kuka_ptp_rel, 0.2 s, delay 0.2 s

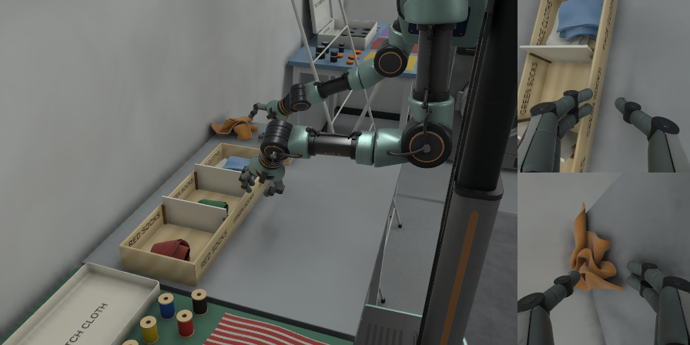R joints 9 3 57 -39 -22 -128, 592 -334 50, 72 -28 -64, -59 23 -77, 63, tips 0 -41 145, 12 39 147, -12 39 147. L joints -12 6 99 32 -67 -5, 426 170 107, 33 -41 -85, -94 -8 -33, 30, tips 0 24 146, 12 -23 147, -12 -23 147. Torso joints 940. Base. Camera 76 1242 800, 27 -83 -50, -95 -30 -1

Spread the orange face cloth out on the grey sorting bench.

R: PTP_REL {A1 2.77, A2 -1.15, A3 -4.13, A4 -7.28, A5 -0.76, A6 2.27}
R: GRIP(60.8)
L: PTP_REL {A1 -0.03, A2 -0.03, A3 0.05, A4 -0.04, A5 -0.01, A6 0.01}
